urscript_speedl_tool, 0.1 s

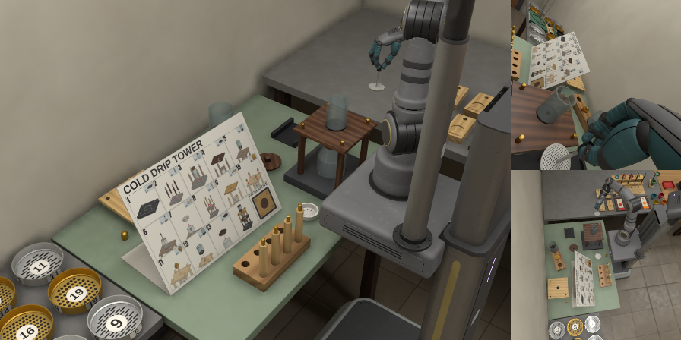R 336 897 1551, -17 99 -2, -98 -17 -7, 3, tips 14 31 105, 20 46 105, 4 47 106. Base. Camera 1237, 0 63 77, 100 1 0

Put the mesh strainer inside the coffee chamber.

speedl(in_tool([0.049, 0.139, -0.070, -0.01, 0.09, -0.65]), a=5)
rq_move(255)
set_thumb([0.000, 0.000, 0.000])
set_index([0.000, 0.000, 0.000])
set_middle([0.000, 0.000, 0.000])
set_base([0.000, 0.000, 0.00])
